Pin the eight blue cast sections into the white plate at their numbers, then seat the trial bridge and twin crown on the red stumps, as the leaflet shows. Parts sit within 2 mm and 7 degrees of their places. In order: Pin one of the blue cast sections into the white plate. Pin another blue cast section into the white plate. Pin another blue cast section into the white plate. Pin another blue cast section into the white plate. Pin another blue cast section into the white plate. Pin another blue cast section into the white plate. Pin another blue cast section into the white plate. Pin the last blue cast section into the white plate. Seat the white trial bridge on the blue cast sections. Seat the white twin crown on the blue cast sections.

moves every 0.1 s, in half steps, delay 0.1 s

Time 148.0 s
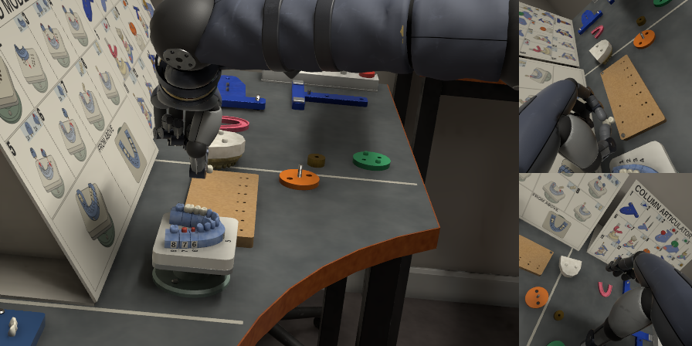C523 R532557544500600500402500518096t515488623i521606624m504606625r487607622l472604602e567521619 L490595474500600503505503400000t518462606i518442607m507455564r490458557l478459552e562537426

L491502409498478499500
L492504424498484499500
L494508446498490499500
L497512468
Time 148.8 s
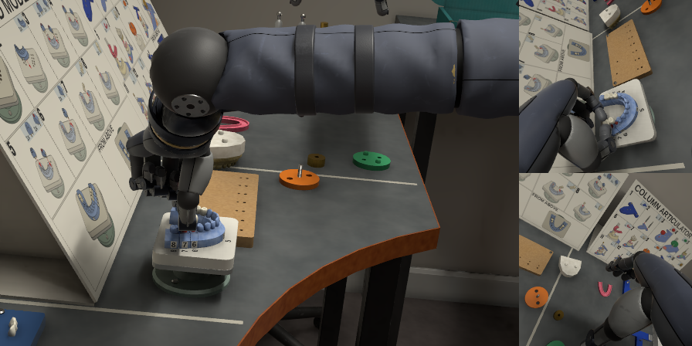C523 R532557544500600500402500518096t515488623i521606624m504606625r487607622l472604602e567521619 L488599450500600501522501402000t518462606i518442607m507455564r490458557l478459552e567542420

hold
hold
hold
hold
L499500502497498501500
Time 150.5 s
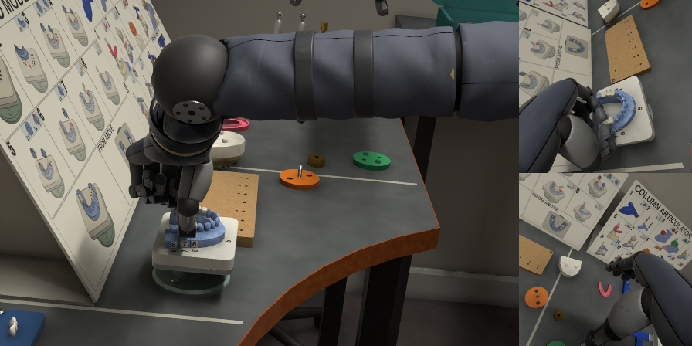C523 R532557544500600500402500518096t515488623i521606624m504606625r487607622l472604602e567521619 L488601450500600499523499403000t518462606i518442607m507455564r490458557l478459552e567542419

hold
L500502500
hold
hold
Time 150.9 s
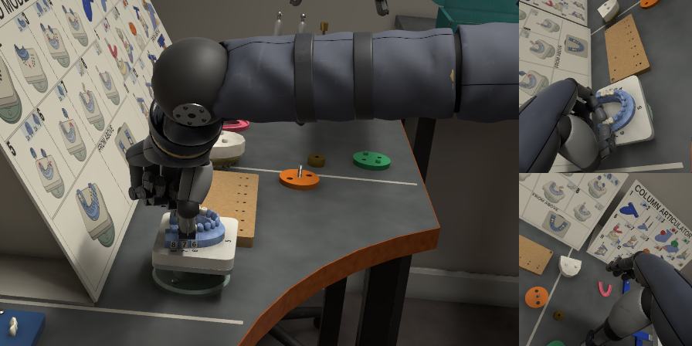C523 R532557544500600500402500518096t515488623i521606624m504606625r487607622l472604602e567521619 L488601450500600499523499403000t518462606i518442607m507455564r490458557l478459552e567542419

L500502500t500498499i500501500
Lt500500501i500501500
Lt500502500i500498500
Lt500503500i500497500
Lt500505501i499496500
Lt500503500
Lt500503500m500501504r500500502l500501502
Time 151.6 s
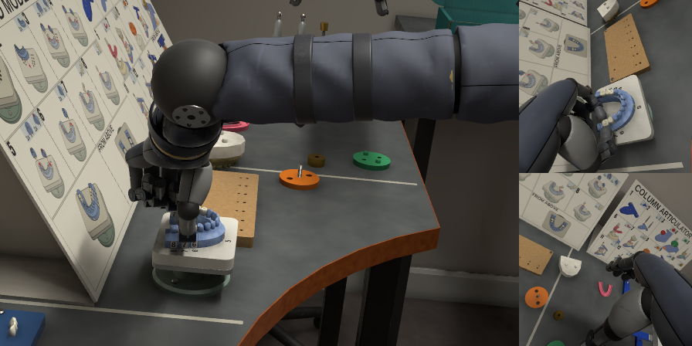C523 R532557544500600500402500518096t515488623i521606624m504606625r487607622l472604602e567521619 L488601450500600499523499403004t517466607i518438607m507455564r490458557l478459552e567542419

Lt500502500m500501507l500500503
Lt500502500m500501507r500501506l500501503
Lm500500505
Lr500500503l500500502
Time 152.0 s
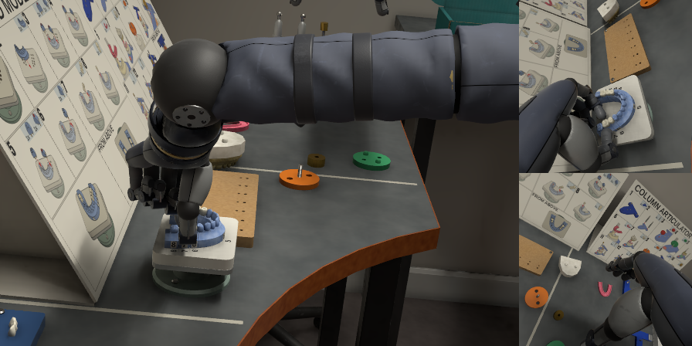C523 R532557544500600500402500518096t515488623i521606624m504606625r487607622l472604602e567521619 L488601450500600499523499403006t517468606i518437608m507457571r490459562l478460555e567542419

Lm499500502r500500502l501500502
Lr500500502
L500490500t499509500i499492500l500500502
L500476500t499516502i498483501m500500501l500500502
L504462501500498500500t498516503i498484503r500501501
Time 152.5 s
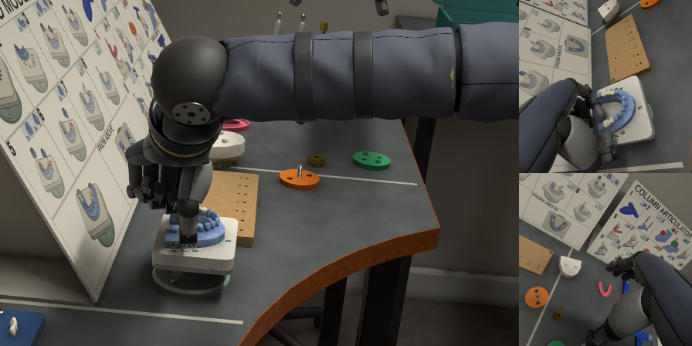C523 R532557544500600500402500518096t515488623i521606624m504606625r487607622l472604602e567521619 L488600450500600499523499403013t517473606i517433608m506457574r490459565l478460558e567542419

L509452505500492500500
L517450507500480500500l501501500
L524454510500468500500l501501500
L532458510500458500500t500501500
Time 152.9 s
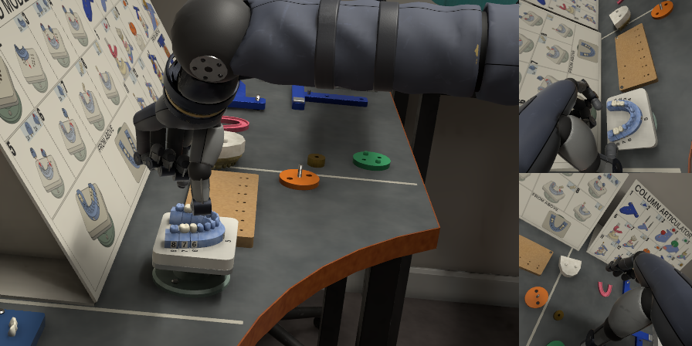C523 R532557544500600500402500518096t515488623i521606624m504606625r487607622l472604602e567521619 L490590451500600499533499406033t515486609i516420611m506457574r490460566l478461559e571539418

L536458513500452500500e563498467
L535458515502450501500e560504470
L535460515502452501500e554510475
L533464515502460501500
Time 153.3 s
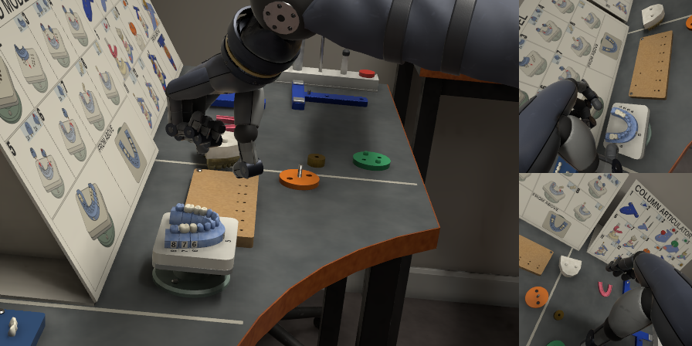C523 R532557544500600500402500518096t515488623i521606624m504606625r487607622l472604602e567521619 L497582453500600500563500423033t515487609i516420611m506457574r490460566l479461559e584539411

L530468511500470500500
L520478508501480498500
L509490505
hold
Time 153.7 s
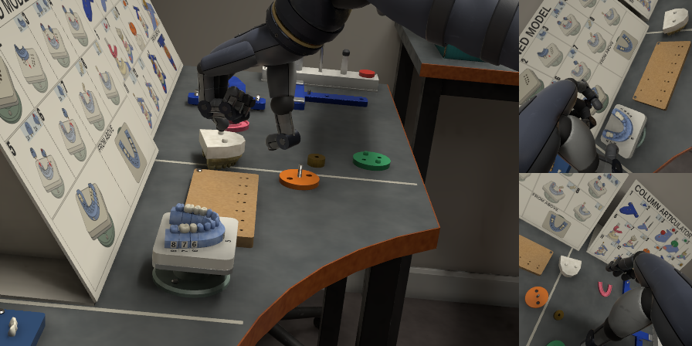C523 R532557544500600500402500518096t515488623i521606624m504606625r487607622l472604602e567522619 L503576456500600500577501437033t515487609i516420611m506457574r490460566l479461559e591542407

hold
hold
hold
hold
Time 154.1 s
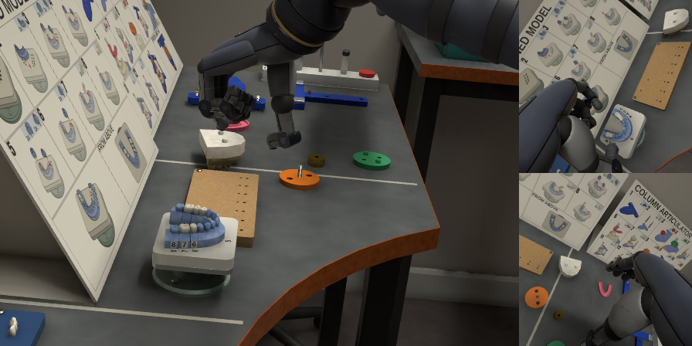C523 R532557544500600500402500518096t515488623i521606624m504606625r487607622l472604602e567522619 L503576456500600500577500437033t515487609i516420611m506457574r490460566l479461559e591541407

hold
hold
hold
hold
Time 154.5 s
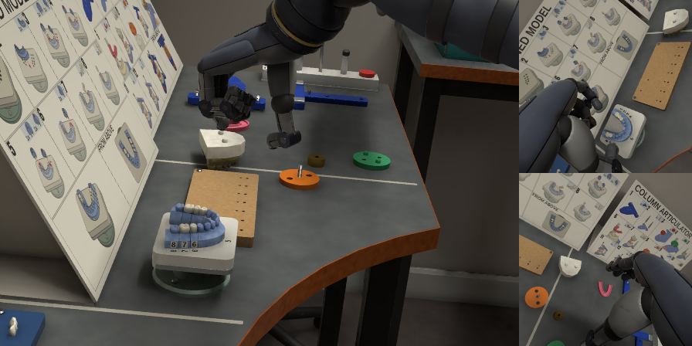C523 R532557544500600500402500518096t515488623i521606624m504606625r487607622l472604602e567522619 L503576456500600500577500437033t515487609i516420611m506457574r490460566l479461559e591541407

hold
hold
hold
hold
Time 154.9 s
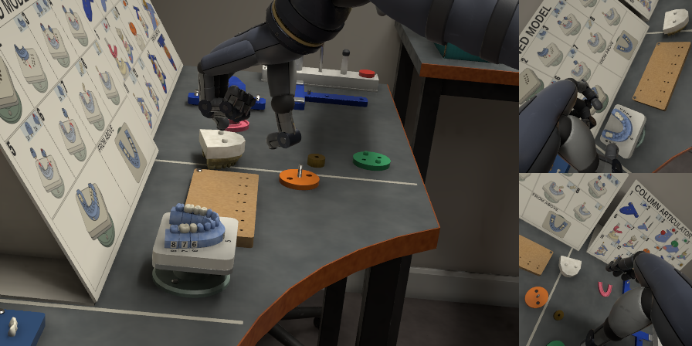C523 R532557544500600500402500518096t515488623i521606624m504606625r487607622l472604602e567522619 L503576456500600500577500437033t515487609i516420611m506457574r490460566l479461559e591541407

done
